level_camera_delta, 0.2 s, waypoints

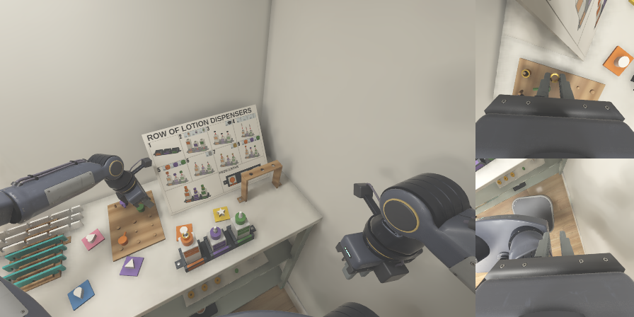R 231 457 159, 0 100 0, 99 0 17, 20. L -313 645 452, 20 97 17, 64 0 -77, 18. Base. Camera 698, 0 69 72, 100 0 0

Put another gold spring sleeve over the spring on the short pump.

R500500500500500500500 L569450463499477500497 B500500500
